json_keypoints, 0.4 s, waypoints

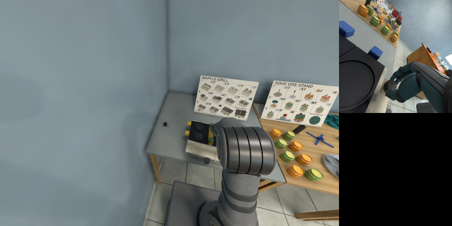R 358 -90 76, 0 -1 -100, -33 -94 1, 22, tips 13 20 104, 20 55 105, 4 55 105. Base. Camera 19 176 694, 69 15 -71, 21 -98 0
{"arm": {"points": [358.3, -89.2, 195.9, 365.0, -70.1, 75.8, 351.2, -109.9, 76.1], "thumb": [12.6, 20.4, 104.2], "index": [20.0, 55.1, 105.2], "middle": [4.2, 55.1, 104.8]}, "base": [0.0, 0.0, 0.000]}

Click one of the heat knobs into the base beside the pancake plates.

{"arm": {"points": [361.0, -88.7, 192.4, 363.6, -77.8, 72.1, 354.5, -103.9, 72.7], "thumb": [14.7, 43.3, 96.6], "index": [18.2, 42.8, 101.3], "middle": [4.4, 44.3, 100.2]}, "base": [1.1, 0.0, 0.000]}
